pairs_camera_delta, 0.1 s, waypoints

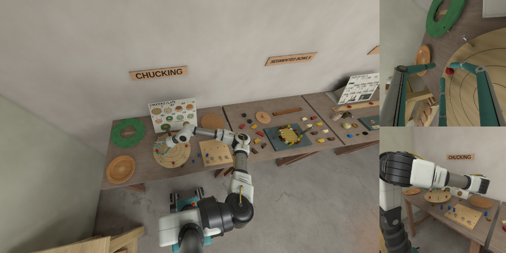R -258 171 971, -77 39 50, 64 42 65, 45, tips 0 -29 200, 25 14 199, -25 14 199. Base. Head -10 58. Camera 1006, 0 -53 -85

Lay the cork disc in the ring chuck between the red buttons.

position x=+55 y=-33 z=-11 rotation rx=-18.5 ry=+8.1 rz=+5.2 grip=-1 thumb thumb_x=+0 thumb_y=+0 thumb_z=+0 index index_x=+0 index_y=+0 index_z=+0 middle middle_x=+0 middle_y=+0 middle_z=+0 | head pan=+0.7 tilt=+0.1
